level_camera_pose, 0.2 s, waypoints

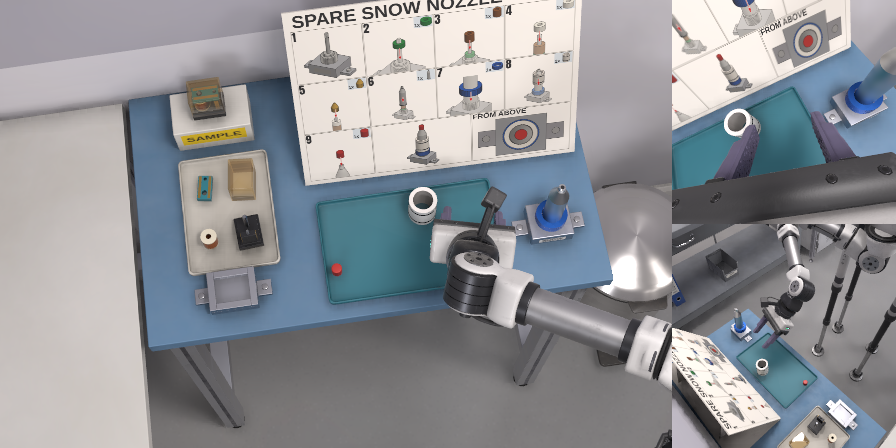R 134 1508 573, 8 73 67, 99 0 -12, 62. Camera 2465, -4 94 35, 100 4 0
R534877393508573567599500488062

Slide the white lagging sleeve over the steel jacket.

R521876397507573568599500490057
